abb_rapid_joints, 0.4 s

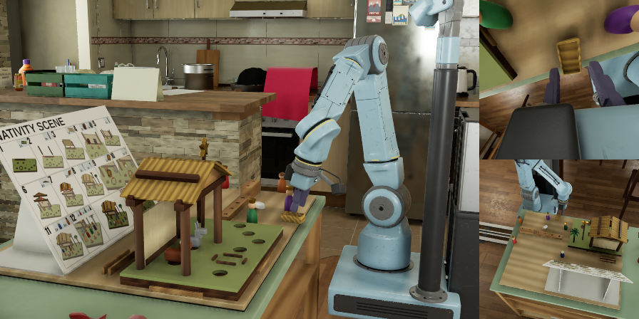R joints 10 9 80 124 -46 64 78, 256 295 55, 25 -4 -97, -15 -99 0, 42. Torso joints 387. Base. Camera -1 1565 446, 29 -93 -21, -95 -30 0
MoveAbsJ [9.8,8.8,80.1,124.3,-46.1,64.1,78.3], vmax, fine, tool0;
g_MoveTo 41.9;
Set_torso [386.6];
Set_base [0.0,0.0,0.0];

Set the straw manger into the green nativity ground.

MoveAbsJ [6.7,10.4,77.8,125.7,-48.0,62.7,81.6], vmax, fine, tool0;
Set_base [0.1,0.1,0.0];
